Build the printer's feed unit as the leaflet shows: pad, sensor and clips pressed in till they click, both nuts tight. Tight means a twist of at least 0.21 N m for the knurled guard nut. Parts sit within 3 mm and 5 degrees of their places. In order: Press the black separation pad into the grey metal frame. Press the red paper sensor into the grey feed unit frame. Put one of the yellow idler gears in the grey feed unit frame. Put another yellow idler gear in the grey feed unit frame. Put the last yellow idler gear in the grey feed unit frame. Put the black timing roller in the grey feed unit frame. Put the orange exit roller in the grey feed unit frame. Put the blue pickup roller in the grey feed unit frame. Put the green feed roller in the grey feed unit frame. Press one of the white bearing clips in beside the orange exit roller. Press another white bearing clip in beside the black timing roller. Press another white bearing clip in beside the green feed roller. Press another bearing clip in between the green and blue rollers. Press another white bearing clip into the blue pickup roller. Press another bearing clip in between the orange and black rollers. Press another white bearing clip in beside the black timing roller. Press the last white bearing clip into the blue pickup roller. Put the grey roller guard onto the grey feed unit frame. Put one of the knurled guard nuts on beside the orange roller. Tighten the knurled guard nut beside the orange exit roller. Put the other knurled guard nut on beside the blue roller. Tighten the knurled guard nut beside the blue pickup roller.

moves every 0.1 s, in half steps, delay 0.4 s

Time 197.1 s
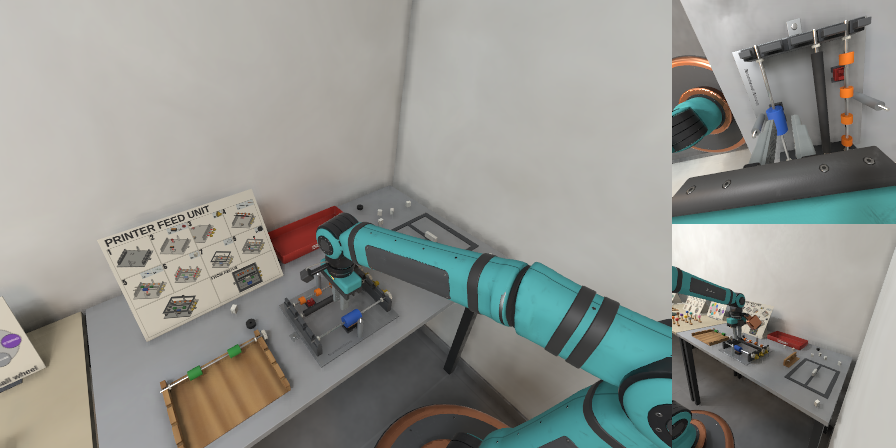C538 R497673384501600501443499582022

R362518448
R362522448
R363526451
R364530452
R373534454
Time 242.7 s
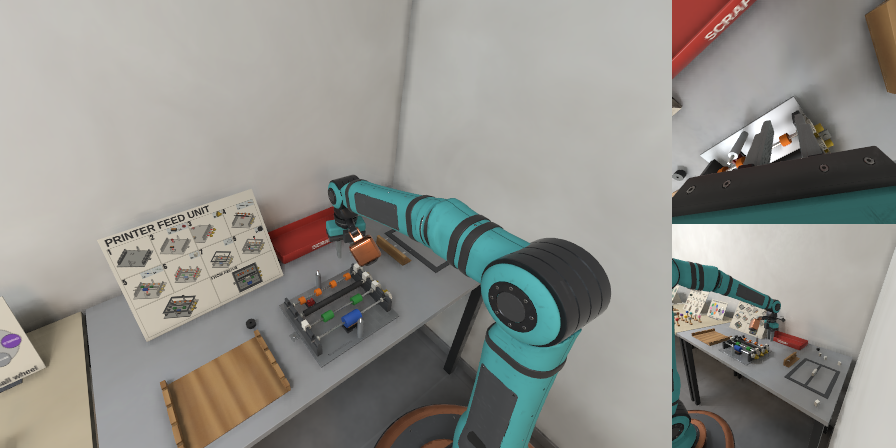C538 R505679437500600499597501525031

R562508630501522498500
R562510630503524500500
R562512630503524500500
R560512629501524498500
R559514628501522498500
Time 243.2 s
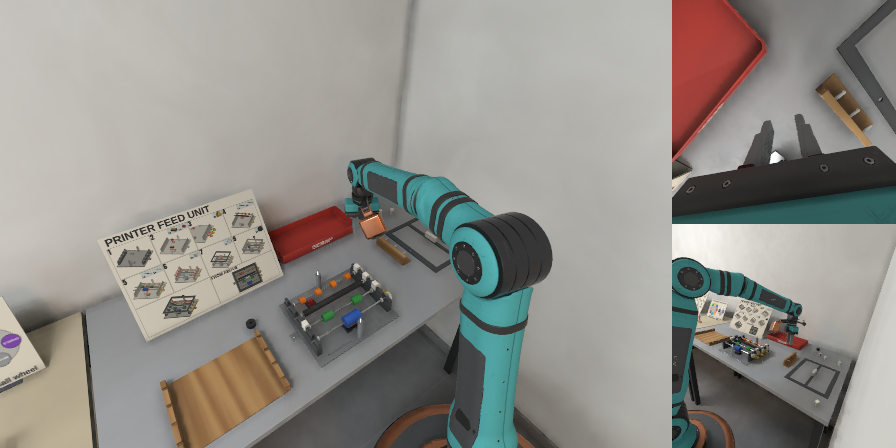C538 R520681471499600499600501504031

R558516622501522498500
R553520609503520500500
R539524579
R524526549
R509516521
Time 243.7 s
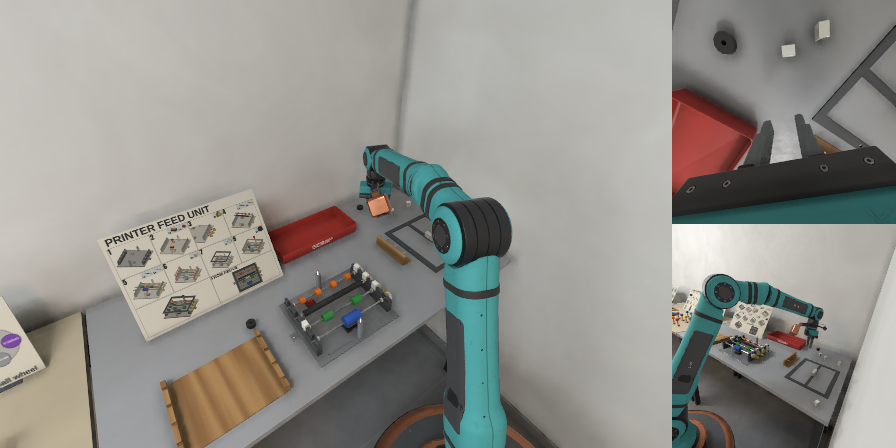C538 R534684501500600499599500485031

hold
hold
hold
hold
hold
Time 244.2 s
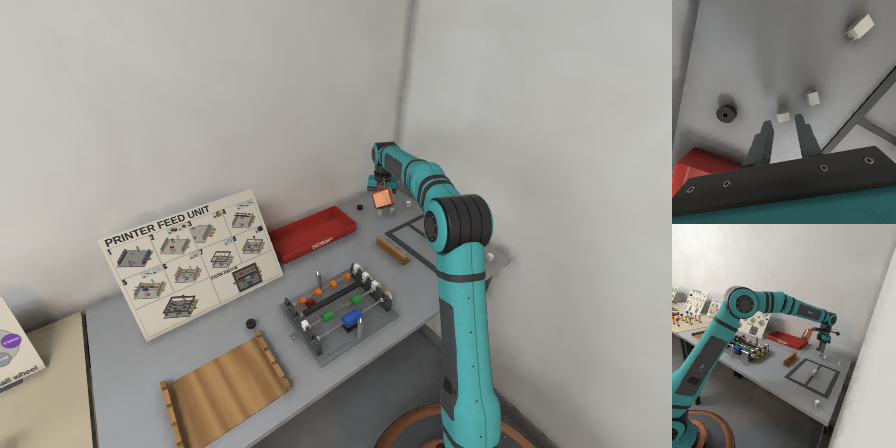C538 R543690519500600499597500476031

hold
R500496497
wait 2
R500506497500504500500
R500516497500506500500
R500524497500506500500
R500522497
R501514498
R501506498
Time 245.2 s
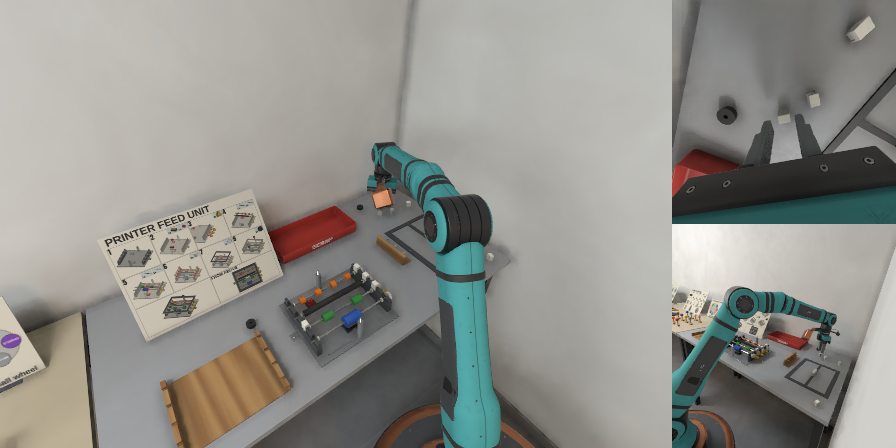C538 R543690519500600500597500476031

hold
R500498497500500500469
hold
hold
hold
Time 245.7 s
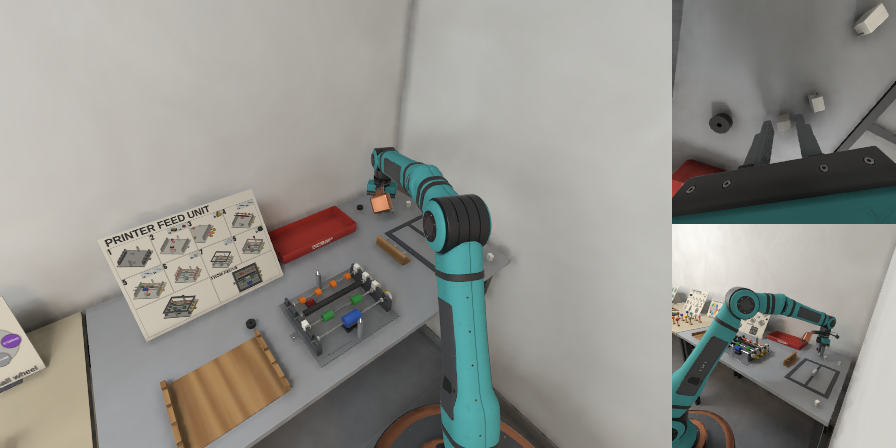C538 R542695519500600500596500473031

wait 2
R500482486
R498468469
R494456432501508498500
R490456400501516498500
R491460375500522500500
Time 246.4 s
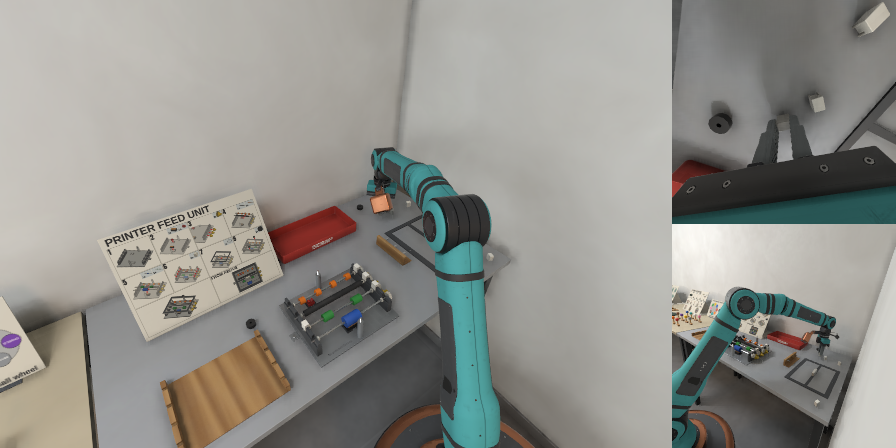C538 R542695519500600500596500473017

R490464365499524502500
R490468363499524502500
R488468361500524500500
R488470361498524499500
R488472361497524500500
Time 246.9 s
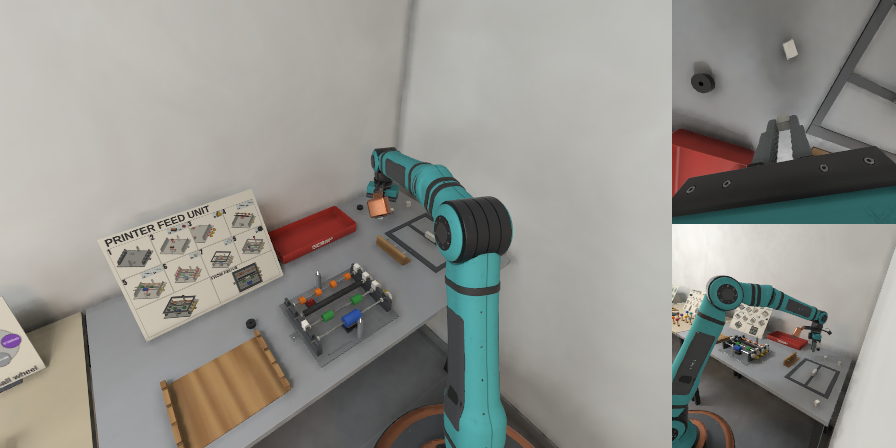C538 R541687499500600500593500464017

R488474361497524500500
R489474360499524502500
R489476360500524500500
R489478360499524502500
R488482359499524502500
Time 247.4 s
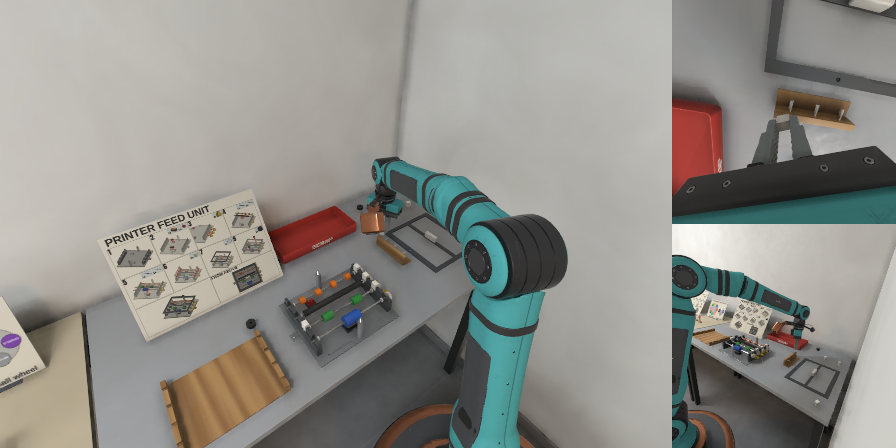C538 R538680468500600500584500446017

R489484360499526502500
R489486360500526500500
R488490361498524499500
R488496369497522500500
R491506385499518502500
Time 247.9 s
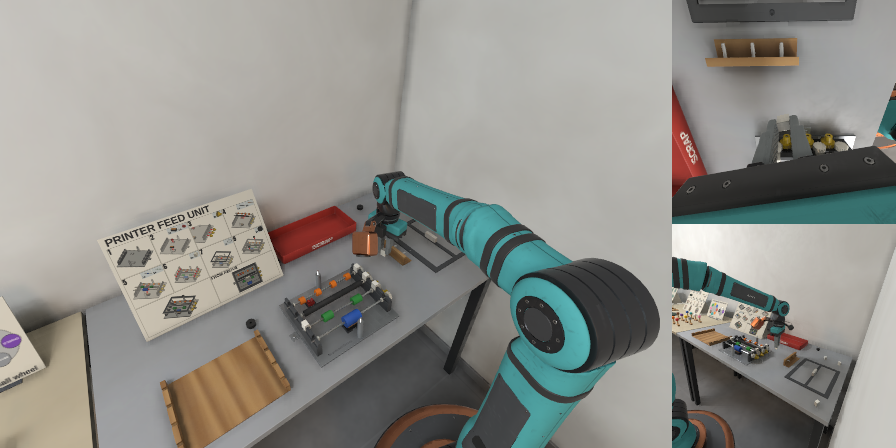C538 R535676435500600500572500430017

R494518419499512502500
R498526452
R498522479
hold
hold
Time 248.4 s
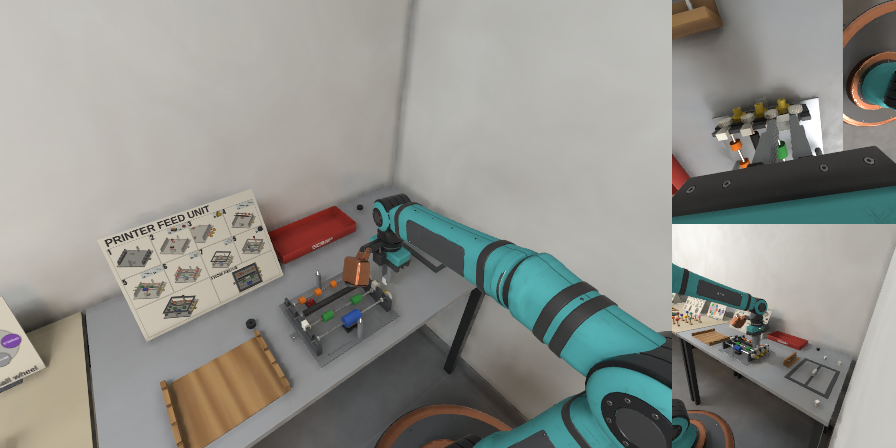C538 R533676406500600500558500419017

hold
hold
hold
R503498500
R503500500
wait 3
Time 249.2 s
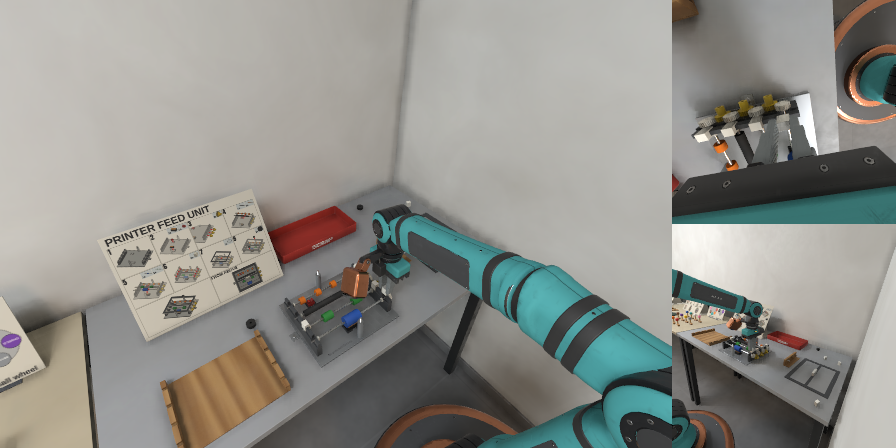C538 R532679402500600500557500418017

R500500497
R500504497
R498506496
R498506496
R498506499
R500506500
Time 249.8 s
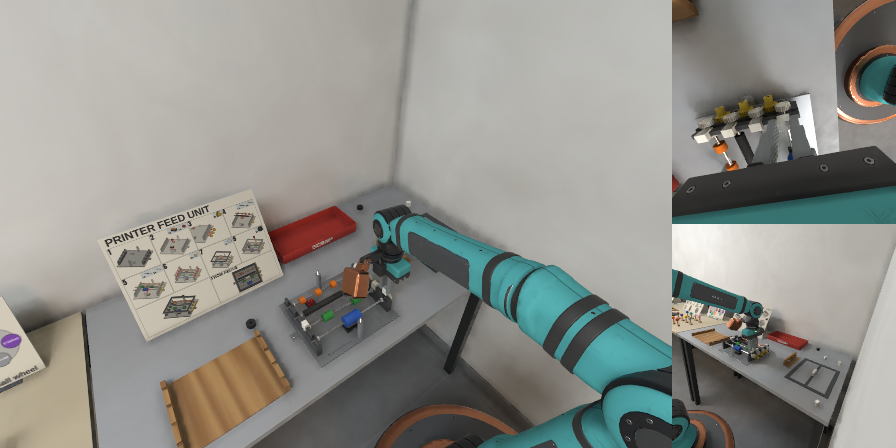C538 R533679402500600500557500418017

R503504500
hold
hold
hold
R500510500
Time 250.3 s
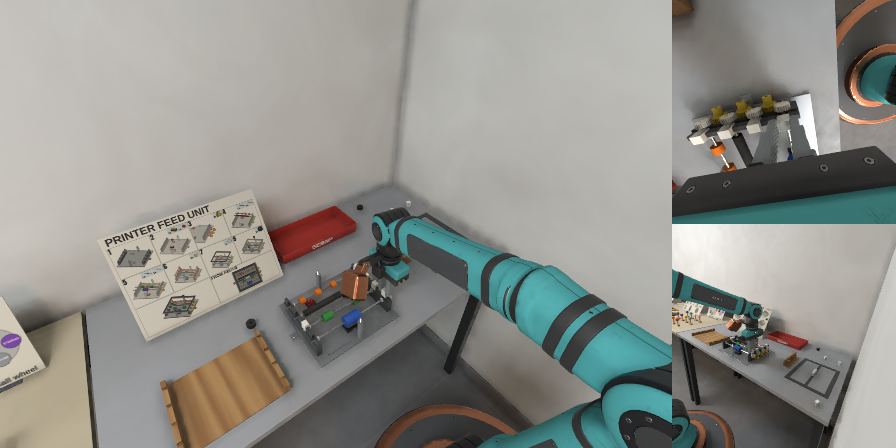C538 R532681401500600500557500418017

R500522500
R501528498
R501524498
R500524500
R500522500
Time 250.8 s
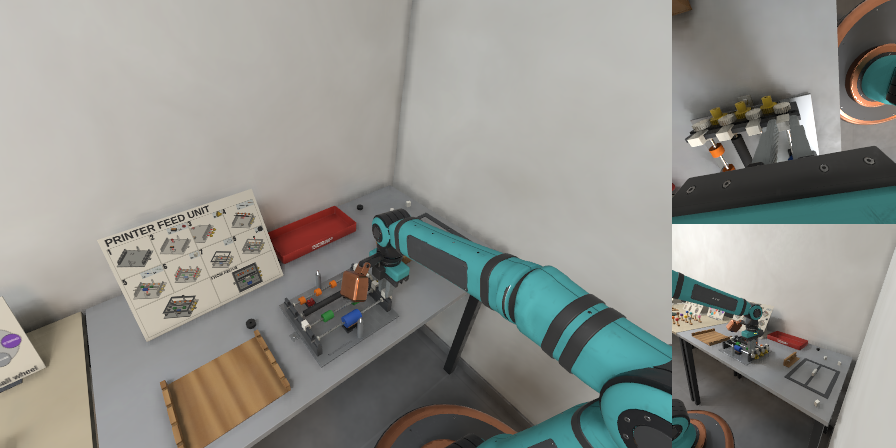C538 R532683401500600499557499418017

R500508500
R500496500
R500492500
hold
hold
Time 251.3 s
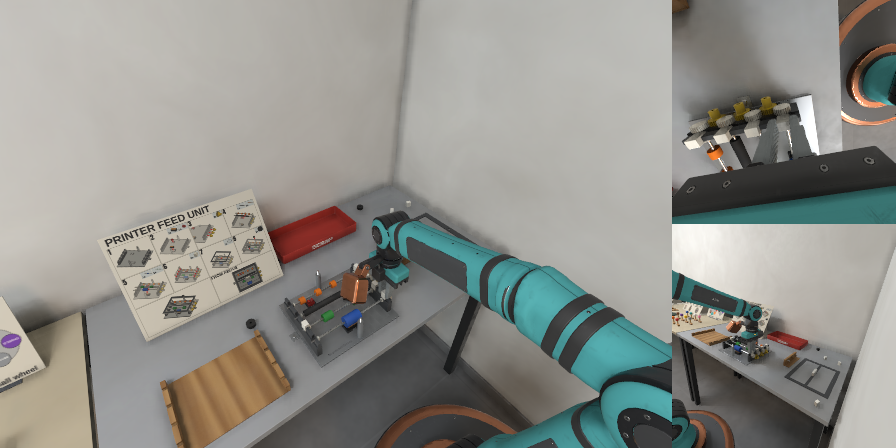C538 R532684401500600500557500418017

R501496498
R501498498500500500510
hold
hold
hold
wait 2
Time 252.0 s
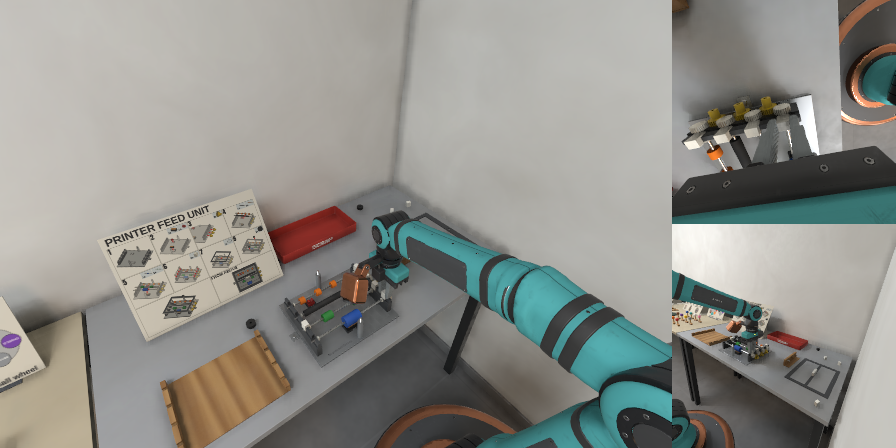C538 R532684401500600500557500418023

R501484498
R502470504
R506466529502504501500
R512472563502510501500
R518484602500518500500
R526490629500524500504
R529498641500528500500
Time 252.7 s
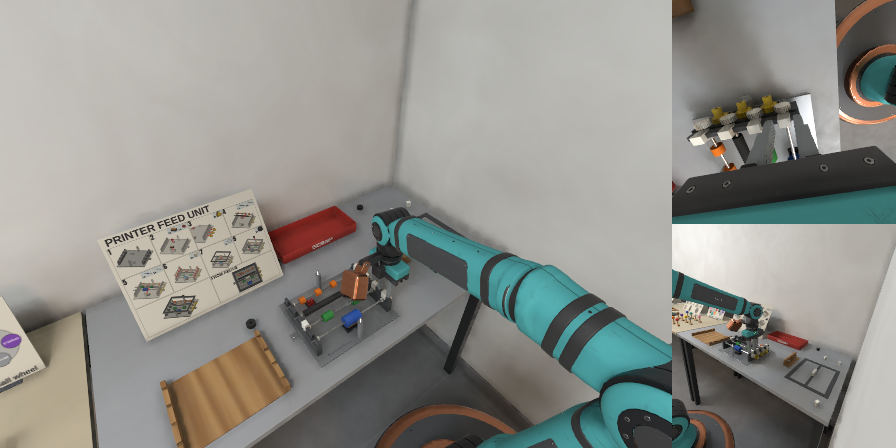C538 R532681401500600499557499418027

R531500645501528498500
R531502645501530498500
R530504647503530500500
R530506647503530500500
R529506646503528500500
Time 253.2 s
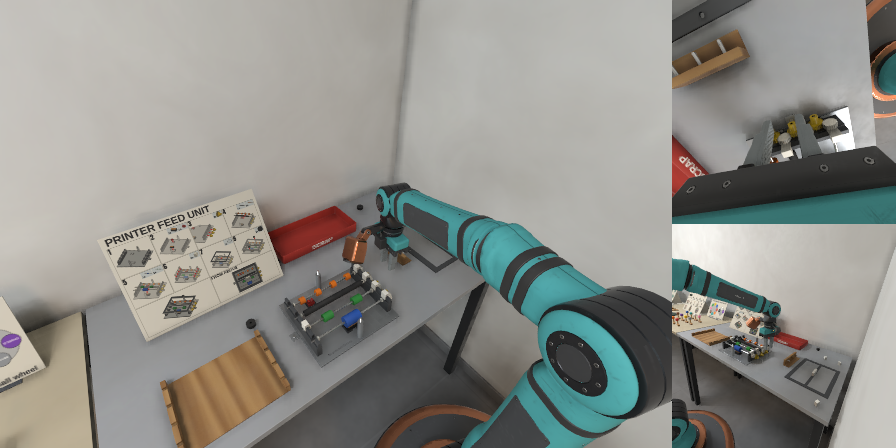C538 R537678428499600499542499409031

R529508646501528498500
R529508646501528498500
R529510646503528500500
R529512646503528500500
R529514646503530500500
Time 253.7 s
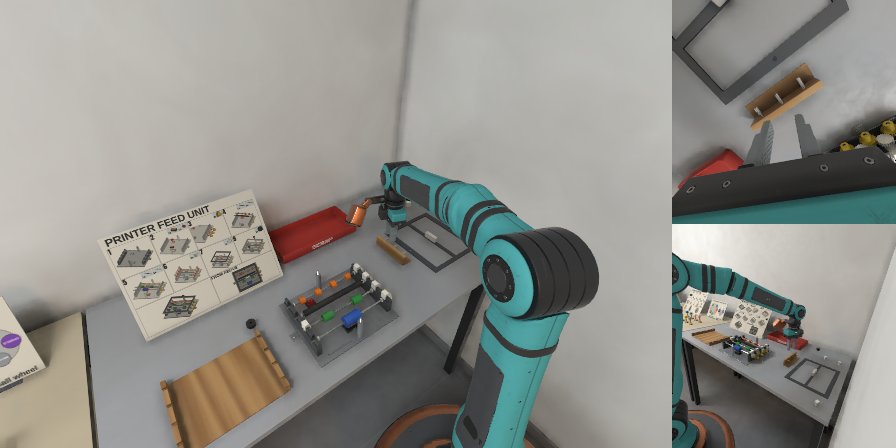C538 R544679463500600499520499402031

R528516643503530500500
R526518636503528500500
R523520622503524500500
R517526590501516498500
R511528557
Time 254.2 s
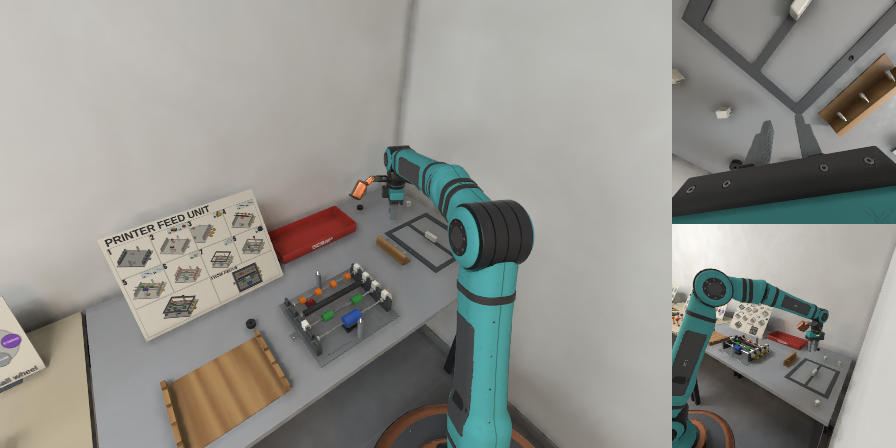C538 R551683497500600499496499400031

R504518525
hold
hold
hold
hold
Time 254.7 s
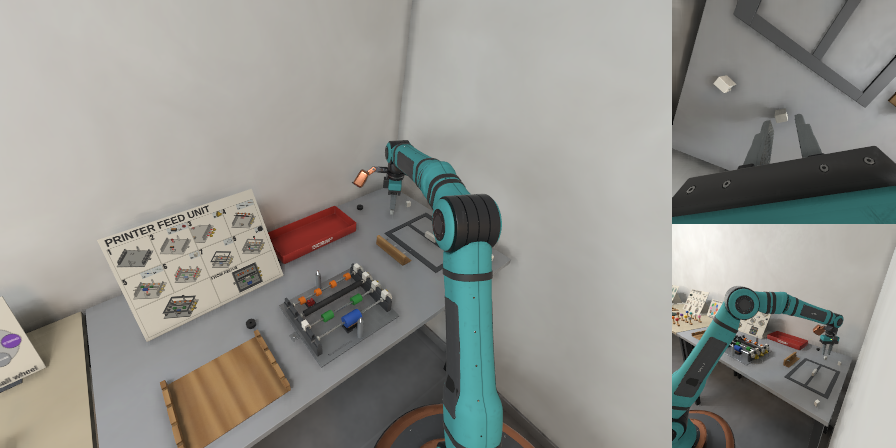C538 R555689519500600499482499402031

hold
hold
R498496496
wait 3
R502506497502502501500
R502516497502504501500
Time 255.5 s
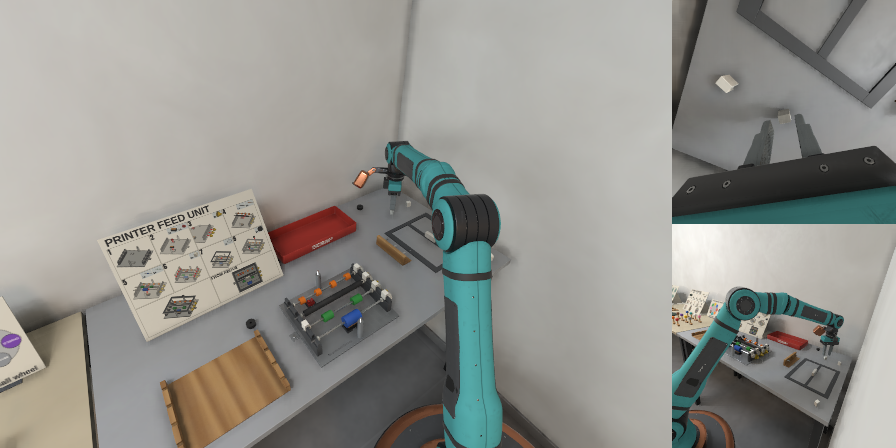C538 R555690520500600500482500402031

R501522496
R500522497
R500514497
R501506498
hold
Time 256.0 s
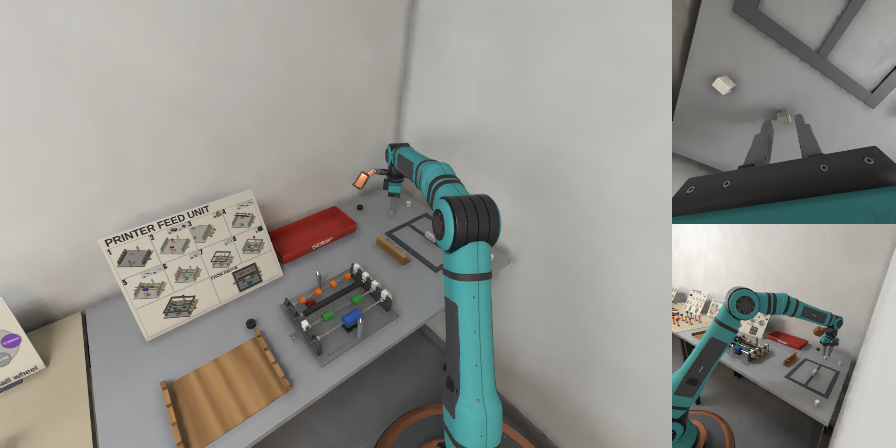C538 R555692520500600500481500402031

hold
R500496497500500500469
hold
hold
hold
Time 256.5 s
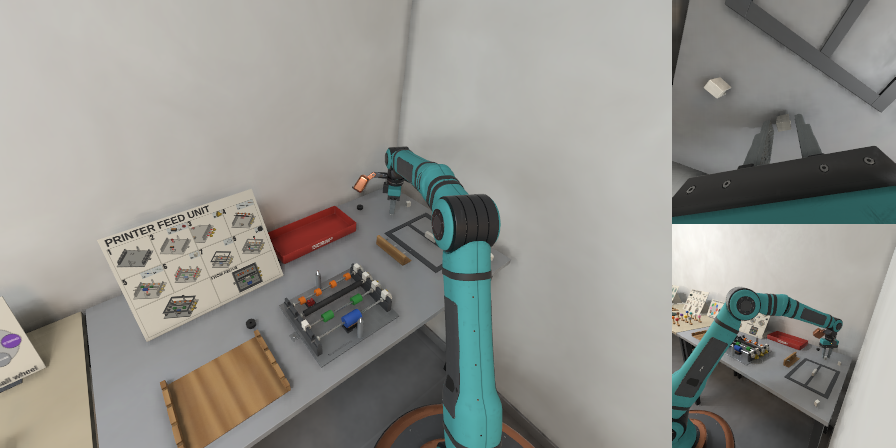C538 R555695520500600500480500402031

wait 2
R494476491
R485456477500498500500
R462438446500494500500
R442436417500486500500
R425442392500482500500
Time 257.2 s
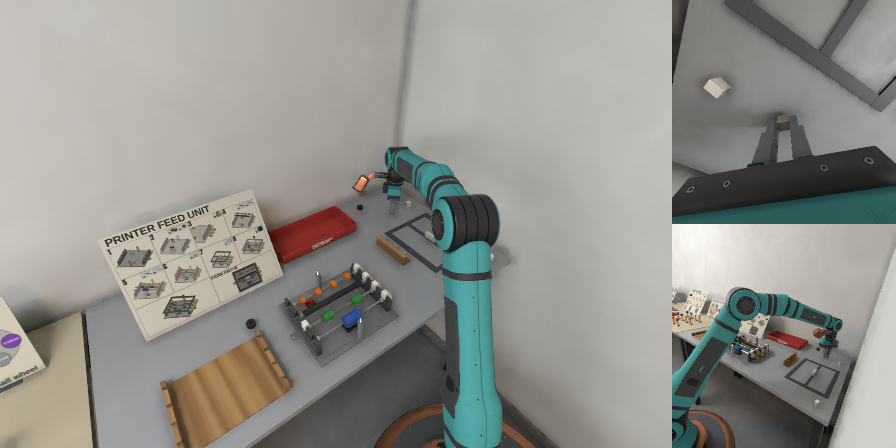C538 R555695520500600500480500402017

R419450383500478500500
R417460379500478500500
R415466378499478502500
R413470377499478502500
R412472376499476502500
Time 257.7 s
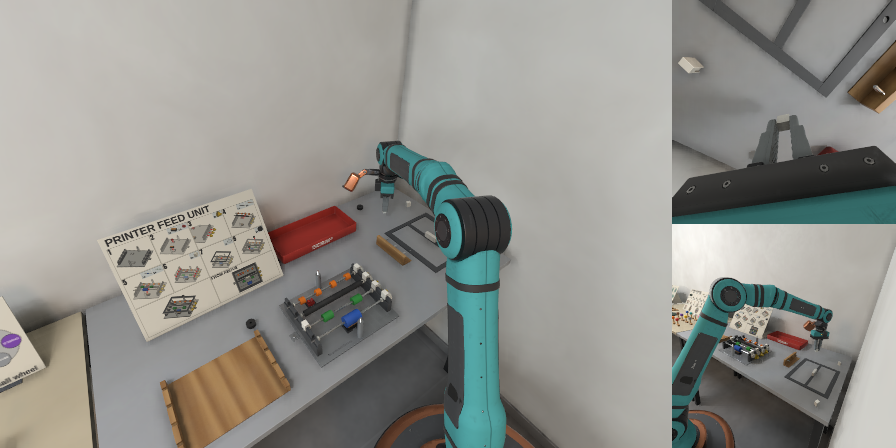C538 R543682504500600500489500401017

R412474376497476500500
R412476376497476500500
R413480377499478502500
R412482376499478502500
R412484376499478502500
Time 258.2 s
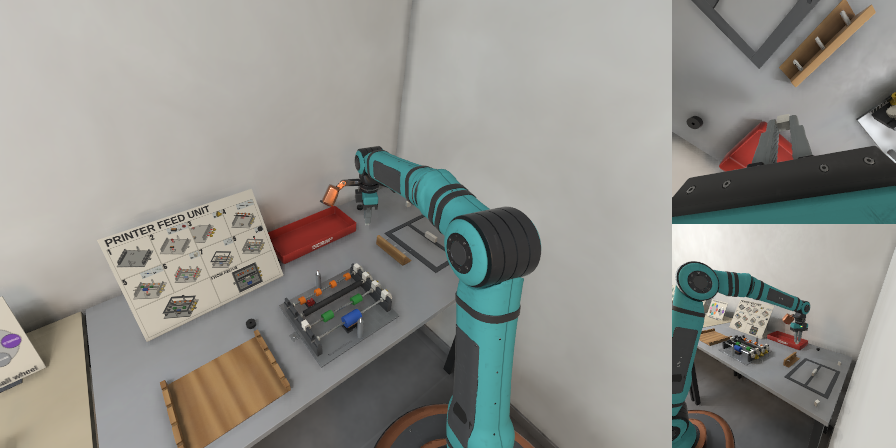C538 R523675476500600501508501400017

R410484375499476502500
R412488376499476502500
R412490376499476502500
R412494376499476502500
R410496375499476502500
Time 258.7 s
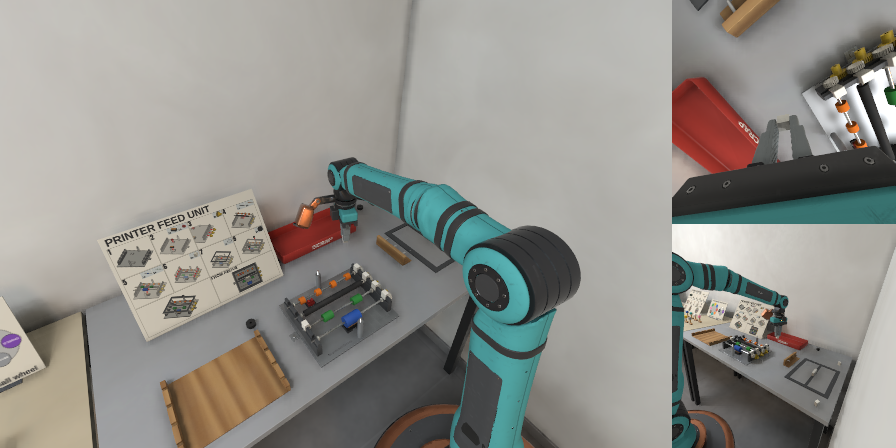C538 R503671448500600500527500404017

R410502375497478500500
R412506376497478500500
R416518384499478502500
R425528395499482502500
R447538426499488502500
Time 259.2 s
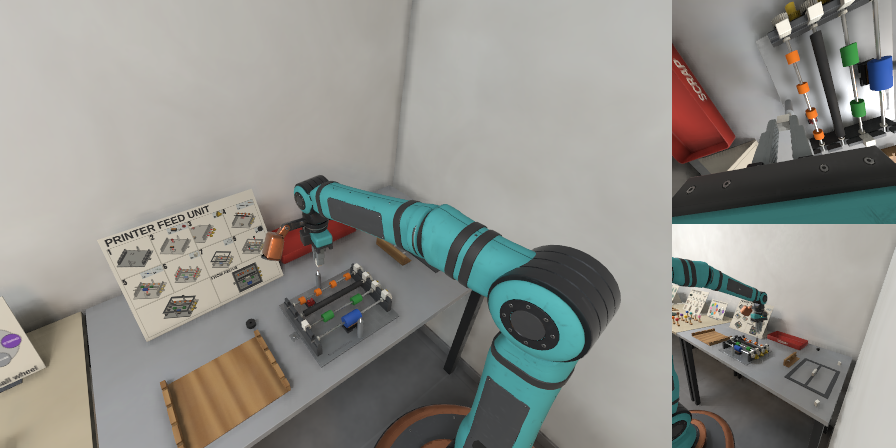C538 R482670419500600501545501411017

R470542456
R487530484
hold
hold
hold
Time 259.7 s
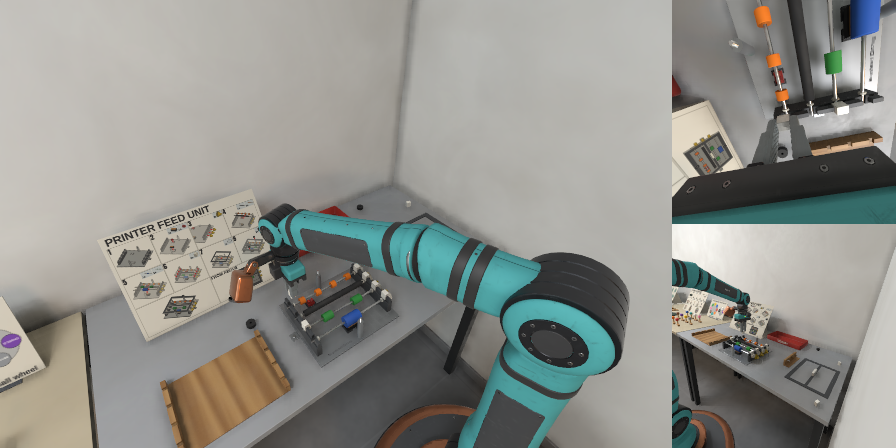C538 R466675397501600501556500417017

R501498498
hold
hold
R503498500
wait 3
R498502499
R498504499
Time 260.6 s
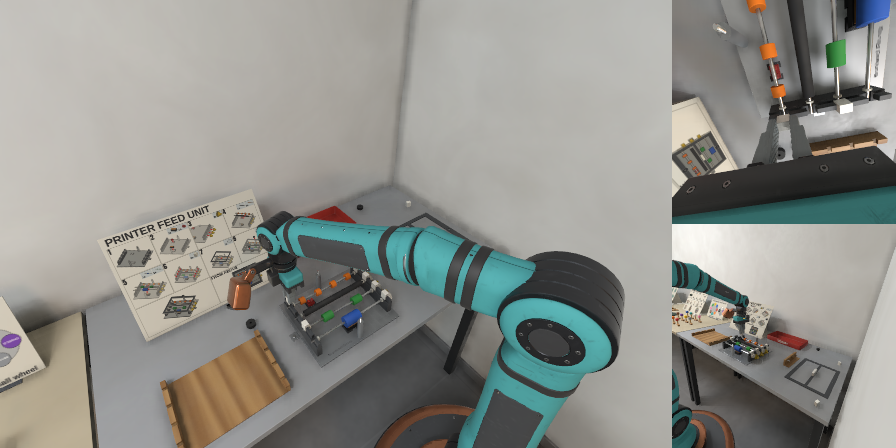C538 R465679395500600500557500418017

R497506498
R498506496
R500508497
R503508500
hold
hold
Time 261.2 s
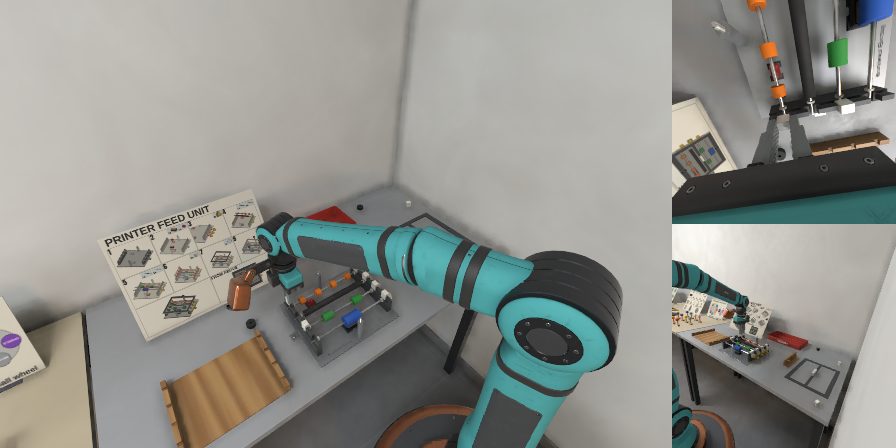C538 R464680395500600500557500418017

hold
R501512498
R501524498
R501528498
R501528498
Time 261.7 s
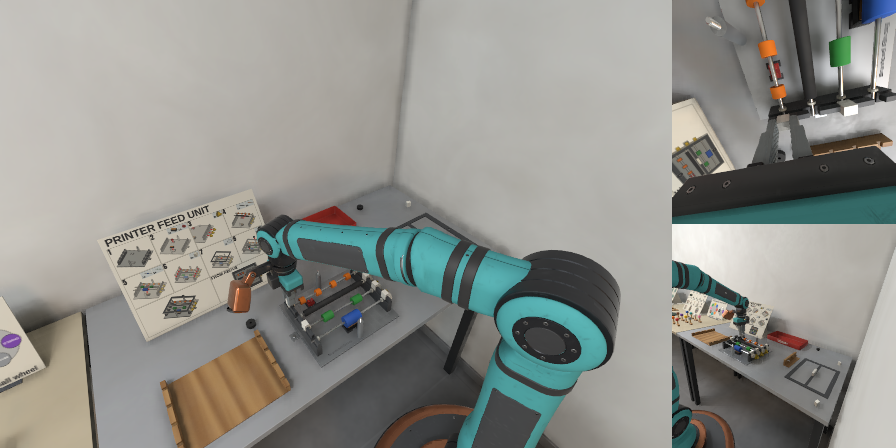C538 R464682394500600500557500418017

hold
R501524498
R501508498
R501494498
R501490498
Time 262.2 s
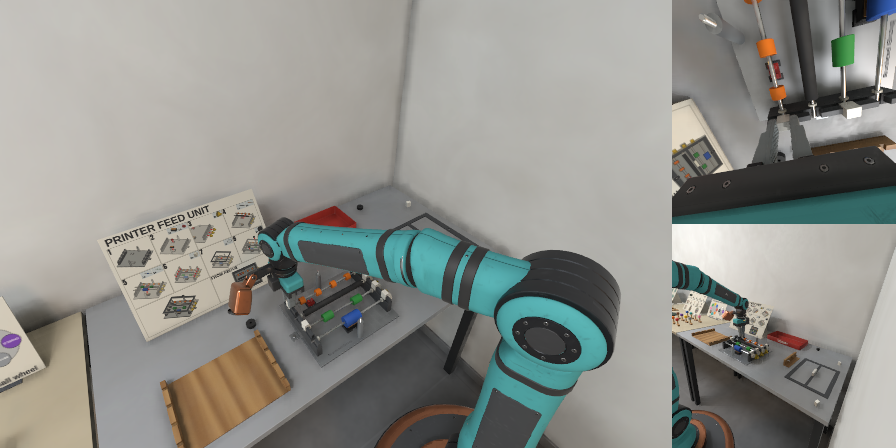C538 R464684394499600500557501418018

hold
hold
R501494498
R501498498500500500510
R501500498
hold
